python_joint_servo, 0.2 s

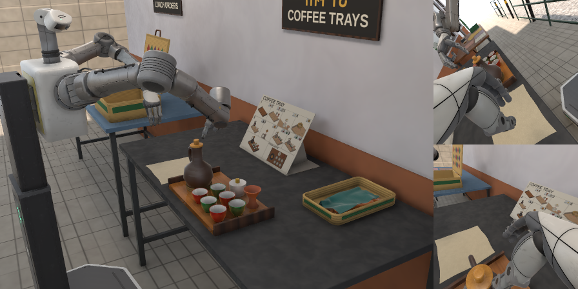R joints 91 93 -123 104 -13 32 127, 540 -332 262, -23 42 -88, 86 50 1, 77, tips 11 4 134, 26 98 136, 7 97 136, -11 43 71. L joints 89 57 -100 112 -59 34 131, 457 40 226, 0 0 -100, 15 99 0, 28, tips 15 -29 134, 25 -73 135, 7 -73 135, -11 -73 131. Torso joints 783. Base. Camera -309 -1731 828, 50 79 -36, 84 -55 -4
right.servo_j([1.592, 1.617, -2.143, 1.824, -0.229, 0.553, 2.217])
right.gripper.move(0.077)
right.move_thumb(0.011, 0.004, 0.134)
right.move_index(0.026, 0.098, 0.136)
right.move_middle(0.007, 0.097, 0.136)
right.move_ring(-0.011, 0.043, 0.071)
left.servo_j([1.553, 0.995, -1.747, 1.950, -1.027, 0.596, 2.292])
left.gripper.move(0.028)
left.move_thumb(0.015, -0.029, 0.134)
left.move_index(0.025, -0.073, 0.135)
left.move_middle(0.007, -0.073, 0.135)
left.move_ring(-0.011, -0.073, 0.131)
torso.move(0.783)
base.move(0.000, 0.000, 0.000)

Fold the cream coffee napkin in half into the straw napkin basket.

right.servo_j([1.662, 1.515, -2.144, 1.772, -0.303, 0.584, 2.246])
right.move_middle(0.007, 0.098, 0.136)
left.servo_j([1.538, 0.987, -1.762, 1.953, -1.054, 0.562, 2.304])
left.move_index(0.025, -0.073, 0.136)
left.move_middle(0.007, -0.074, 0.135)
